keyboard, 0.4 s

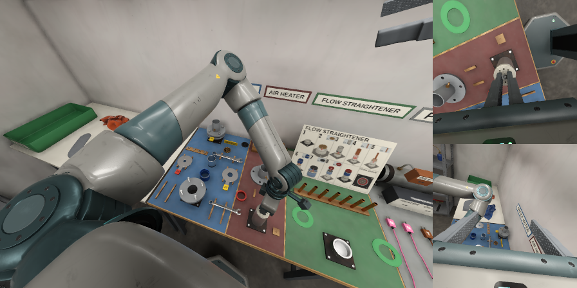R 321 32 352, -73 37 58, 54 -23 81, 128. L 197 622 226, 0 100 0, -56 0 -83, 12. Base. Camera 770, 0 71 70, 100 0 0

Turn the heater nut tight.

L> z13
